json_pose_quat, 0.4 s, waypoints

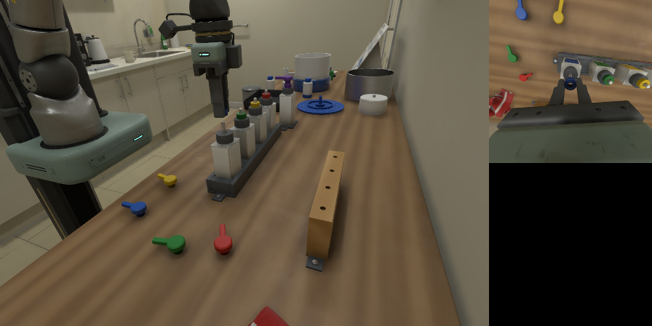R 496 13 181, 0 0 -100, -17 98 0, 22. Base. Camera 730 -422 330, -35 80 -49, 93 37 -7
{"arm": {"position": [0.496, 0.013, 0.181], "rotation": [0.002, 0.087, -0.996, -0.001], "gripper": 0.022}, "base": [0.000, 0.000, 0.000]}

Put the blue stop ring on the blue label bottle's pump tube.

{"arm": {"position": [0.495, 0.013, 0.163], "rotation": [-0.002, 0.087, -0.996, -0.002], "gripper": 0.019}}
